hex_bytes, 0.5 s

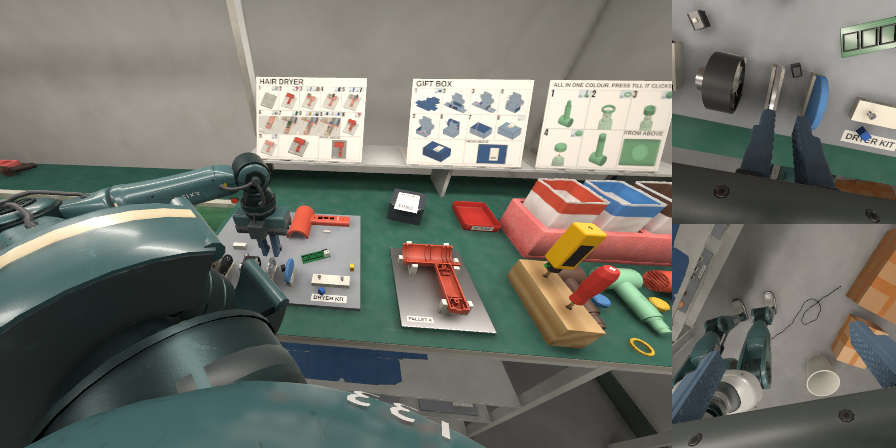R 394 146 -138, 0 100 0, 68 0 -73, 110. L -160 401 390, 0 100 0, 100 0 -9, 17. Base. Head 47 39. Camera 521, 0 63 78, 100 0 0

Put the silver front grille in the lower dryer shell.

8008008008008008000007F477A8D3800800800D87800800800800800
